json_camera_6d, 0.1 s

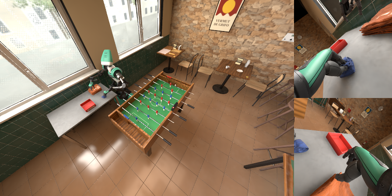R -1083 -175 1969, 2 81 59, -15 58 -80, 41, tips 15 8 125, 15 85 126, 6 44 75, -10 40 66, -21 39 59. L -854 -59 1999, -35 75 56, 83 -4 56, 0, tips 18 -41 124, 22 -56 127, 3 -49 126, -13 -47 122, -27 -49 110. Base. Camera 1436, -6 -67 -74
{"right": {"position": [-1.083, -0.175, 1.969], "rotation": [0.988, 0.070, -0.136, -0.151, 0.583, -0.798], "gripper": 0.041, "thumb": [0.015, 0.008, 0.125], "index": [0.015, 0.085, 0.126], "middle": [0.006, 0.044, 0.075], "ring": [-0.010, 0.040, 0.066], "little": [-0.021, 0.039, 0.059]}, "left": {"position": [-0.854, -0.059, 1.999], "rotation": [-0.442, -0.657, 0.611, 0.828, -0.037, 0.560], "gripper": 0.000, "thumb": [0.018, -0.041, 0.124], "index": [0.022, -0.056, 0.127], "middle": [0.003, -0.049, 0.126], "ring": [-0.013, -0.047, 0.122], "little": [-0.027, -0.049, 0.110]}, "base": [0.000, 0.000, 0.000]}

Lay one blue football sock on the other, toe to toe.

{"right": {"position": [-1.083, -0.175, 1.968], "rotation": [0.988, 0.070, -0.137, -0.152, 0.583, -0.798], "gripper": 0.041, "thumb": [0.015, 0.008, 0.125], "index": [0.015, 0.085, 0.126], "middle": [0.006, 0.043, 0.075], "ring": [-0.010, 0.040, 0.066], "little": [-0.021, 0.039, 0.059]}, "left": {"position": [-0.856, -0.059, 2.003], "rotation": [-0.462, -0.650, 0.603, 0.824, -0.062, 0.564], "gripper": 0.000, "thumb": [0.021, -0.081, 0.099], "index": [0.018, -0.026, 0.113], "middle": [0.006, -0.036, 0.118], "ring": [-0.013, -0.048, 0.122], "little": [-0.028, -0.050, 0.109]}, "base": [0.000, 0.000, 0.000]}
